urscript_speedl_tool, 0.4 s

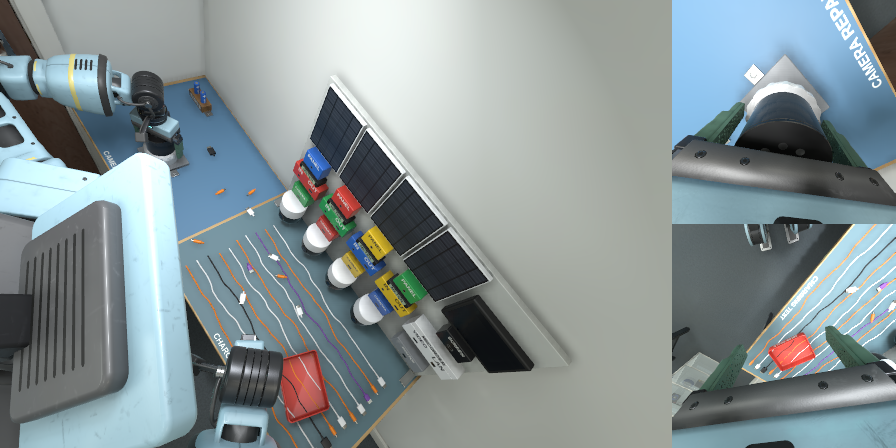R 45 690 14, 0 100 0, -2 0 100, 110. L -257 878 647, 1 100 1, -95 0 32, 105. Base. Camera 940, 28 84 45, 95 -32 0

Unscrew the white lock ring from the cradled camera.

speedl(in_tool([0.000, 0.000, 0.000, 0.00, 0.00, 0.00]), a=5) # right
rq_move(0) # right
speedl(in_tool([0.000, 0.000, 0.000, 0.00, 0.00, -0.01]), a=5) # left
rq_move(65) # left
set_base([0.000, 0.000, 0.000])
